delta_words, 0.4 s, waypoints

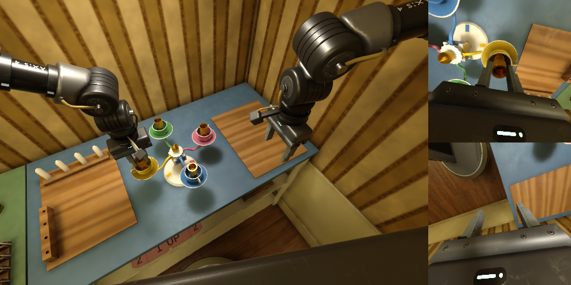R 174 450 319, 0 100 0, -39 0 92, 70. L -245 561 344, 0 100 0, -88 0 -47, 30. Base. Camera 1531, 0 80 60, 100 0 0

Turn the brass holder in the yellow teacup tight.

R right 0 L right 0 open 15 B500500500
